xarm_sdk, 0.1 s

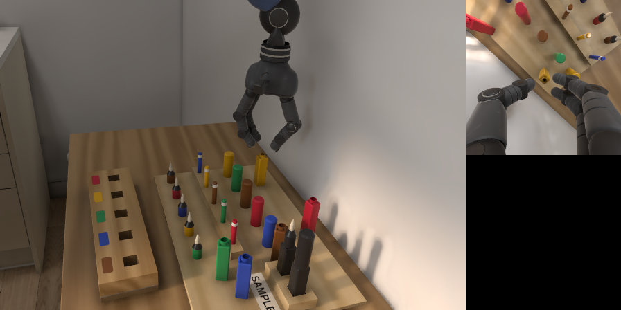R 888 137 130, -1 0 -100, -84 54 0, 31, tips 0 -27 176, 15 26 177, -15 26 177. Camera 719 -651 517, 11 87 -47, 99 -9 6
arm.set_servo_cartesian([887.5, 136.7, 129.9, 179.9, -0.4, -123.0])
arm.set_gripper_position(171)
arm.move_thumb(0.0, -26.9, 176.1)
arm.move_index(15.2, 26.2, 177.4)
arm.move_middle(-15.2, 26.2, 177.4)

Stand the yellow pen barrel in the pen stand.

arm.set_servo_cartesian([891.0, 139.3, 121.5, 180.3, 0.1, -123.0])
arm.set_gripper_position(191)
arm.move_thumb(0.0, -29.3, 176.9)
arm.move_index(15.2, 27.4, 177.8)
arm.move_middle(-15.2, 27.4, 177.8)
